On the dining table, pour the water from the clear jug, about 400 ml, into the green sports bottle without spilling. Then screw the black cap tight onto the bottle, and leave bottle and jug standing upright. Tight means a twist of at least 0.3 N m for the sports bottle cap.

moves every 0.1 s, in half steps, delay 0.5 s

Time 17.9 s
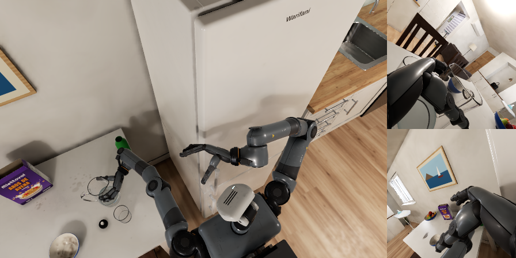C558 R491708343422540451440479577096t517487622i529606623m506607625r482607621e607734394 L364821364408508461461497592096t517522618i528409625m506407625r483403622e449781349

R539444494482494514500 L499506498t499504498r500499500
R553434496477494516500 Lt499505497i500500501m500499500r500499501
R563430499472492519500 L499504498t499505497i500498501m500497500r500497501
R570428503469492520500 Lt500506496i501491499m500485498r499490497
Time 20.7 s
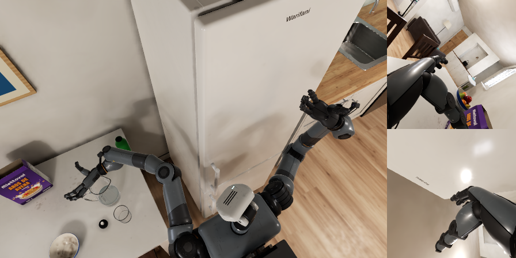C558 R604666379479410462416497553096t517487622i529606623m506607625r482607621e612793393 L338782362400497509509494599096t517536608i532370607m506369607r480369604e463754355

R572540533479488529500 L457500505511534511500e484558498
R568542532479488529500 L467502516507534512500e493580496
R567544533479490529500 L479500529503536511500e494594492
R564548532481490530500 L494500542497536512500e504600487
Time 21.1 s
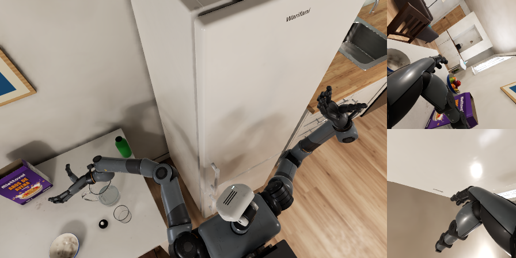C558 R623673387501403478413488548096t517487622i529606623m506607625r482607621e611803389 L325780360406488532534482592096t517536608i532370607m506369607r480369604e460758354

R560552531481490532500 L504500551489534509500e506604479
R556552530481490532500 L517502559483534508500e508604473
R552552529483490532500 L526504563479532507500e508600465
R550554531483490532500 L534506564476530504500e506594458
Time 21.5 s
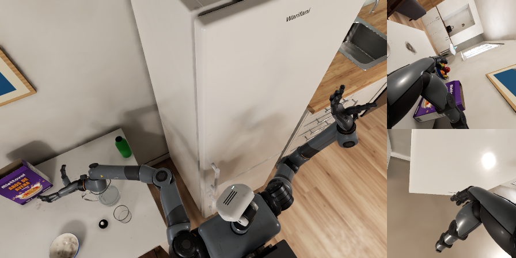C558 R640683395524403494413476543096t517487622i529606623m506607625r482607621e609811384 L319779364419478555558482579096t517536608i532370607m506369607r480369604e457773353

R547558532483490532500 L538510565475528501500e501590451
R543560531484492533500 L543512560475526501500e494590440
R537562529484492533500 L546516559473524501500e487580436
R533566530484492533500 L548522557471526498500e485560442
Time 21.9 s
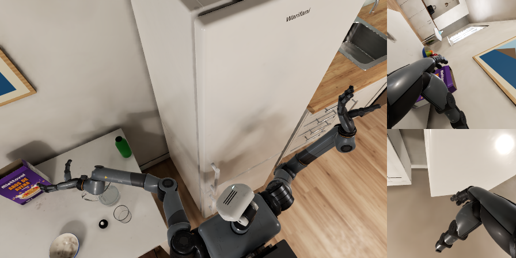C558 R653695402546412510418461542096t517487622i529606623m506607625r482607621e606819378 L323779377437482575577495564096t517536608i532370607m506369607r480369604e459794348

R534568528484494533500 L550526558471526498500e486544453
R532572528484496533500 L553528556471526498500
R530576527482496534500 L552532552470526496500e479530457
R528578527482496534500 L551534548471526494500e464528442
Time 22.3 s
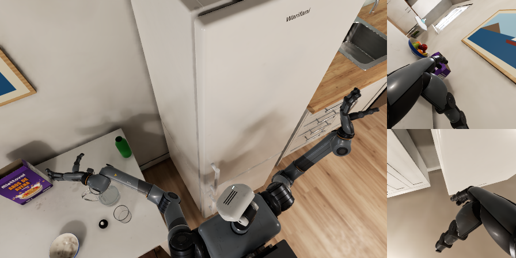C558 R664709409566428523427447542096t517487622i529606623m506607625r482607621e603826370 L333782392453499588588507547096t517536608i532370607m506369607r480369604e458812337

R525580522483498532500 L550540543473526494500e452524435
R519584520481500532500 L551548541473526494500e451516438
R517586519481500532500 L551556541473528492500e464508459
R517590515481500532500 L552558537473528492500e479502478
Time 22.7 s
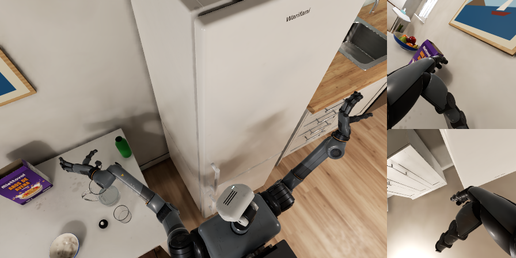C558 R671726415580450532441435547096t517487622i529606623m506607625r482607621e603832358 L345790405470520593595513528096t517536608i532370607m506369607r480369604e455820327

R515596514478502533500 L552560535473528492500e485498487
R508598515475502530500 L547566532475526493500
R503596511475502528500 L542566528479524492500
R500588506478502527500 L538560521481522493500
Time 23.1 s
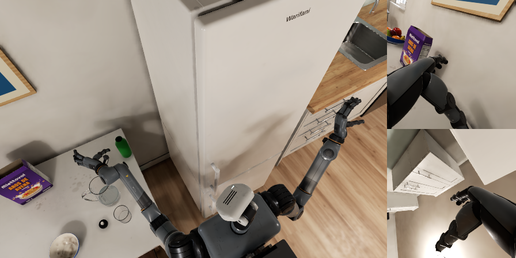C558 R676744419590475537457429556096t517487622i529606623m506607625r482607621e617831329 L357802415489541591599512506096t517536608i532370607m506369607r480369604e447823316

R497576503479502523500 L531548515485518494500
R498558501482502518500 L524540511489514495500
R498540501489502511500 L517528507493510496500
R499522502494502507500 L509516505
